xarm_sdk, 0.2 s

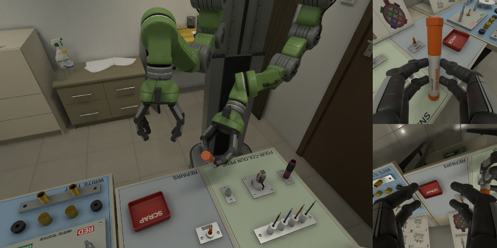R 476 -403 175, 27 -8 -96, 14 99 -4, 56, tips 18 -36 147, 18 36 147, -18 36 147, -18 -36 146. L 513 -262 91, 64 -53 -56, -64 -77 0, 15, tips 18 14 146, 18 -17 146, -18 -16 146, -18 14 145. Base. Camera 903 -391 564, -76 10 -65, 14 99 0
right.set_servo_cartesian([476.3, -403.2, 175.0, -177.7, 15.9, 172.5])
right.set_gripper_position(376)
right.move_thumb(18.4, -35.9, 146.7)
right.move_index(18.4, 35.9, 146.6)
right.move_middle(-18.4, 35.9, 146.6)
right.move_ring(-18.4, -35.7, 146.4)
left.set_servo_cartesian([513.2, -262.3, 90.6, -179.7, -56.2, -39.8])
left.set_gripper_position(99)
left.move_thumb(18.5, 13.9, 145.9)
left.move_index(18.4, -16.8, 146.2)
left.move_middle(-18.4, -16.3, 145.8)
left.move_ring(-18.4, 14.4, 145.5)
base.move(0.0, 0.0, 0.0)

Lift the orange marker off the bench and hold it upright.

right.set_servo_cartesian([476.5, -403.4, 174.8, -177.7, 15.9, 172.5])
right.set_gripper_position(379)
right.move_thumb(18.4, -36.1, 146.7)
right.move_index(18.4, 35.6, 146.7)
right.move_middle(-18.4, 35.6, 146.7)
right.move_ring(-18.4, -36.4, 146.7)
left.set_servo_cartesian([517.6, -274.3, 93.4, -180.0, -65.6, -37.6])
left.set_gripper_position(3)
left.move_thumb(18.4, -15.9, 128.5)
left.move_index(18.4, 25.9, 118.8)
left.move_middle(-18.4, 25.4, 118.5)
left.move_ring(-18.4, -25.0, 119.5)
base.move(0.0, 0.1, 0.0)
